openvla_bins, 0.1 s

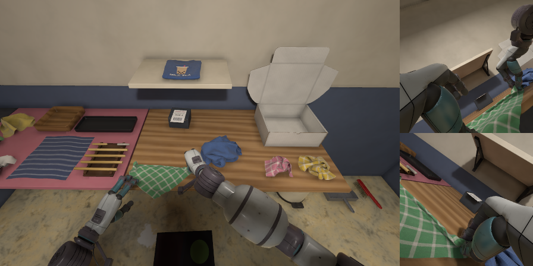R -40 155 842, -9 41 91, -26 -89 37, 0, tips 20 48 154, 31 62 155, 5 61 154. L -269 235 705, 28 -14 95, -21 96 20, 80, tips 21 -8 153, 30 -108 155, 6 -108 154. Base. Head 0 43. Camera 1503, 0 -73 -68

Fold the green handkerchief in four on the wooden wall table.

128 128 128 128 128 128 0 128 128 128 128 128 128 128 128 128 132 134 130 140 126 123 172 128 128 128 128 128 128 128 128 128 128 128 128 128 128
